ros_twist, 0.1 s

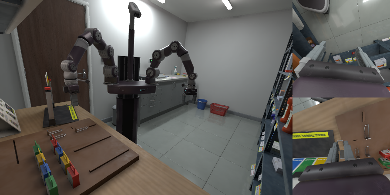R 355 -423 149, -2 4 -100, 91 41 0, 21. L 323 432 115, 0 0 -100, 0 100 0, 94. Base. Camera 1216 -254 438, -91 31 -28, 30 95 7

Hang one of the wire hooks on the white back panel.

right_twist: {linear: {x: -0.192, y: -0.148, z: 0.118}, angular: {x: -0.31, y: -0.10, z: -0.25}}
right_gripper: {position: 0.000}
left_twist: {linear: {x: 0.000, y: 0.000, z: 0.000}, angular: {x: 0.00, y: 0.00, z: 0.00}}
left_gripper: {position: 0.094}
cmd_vel: {linear: {x: 0.000, y: 0.000}, angular: {z: 0.00}}
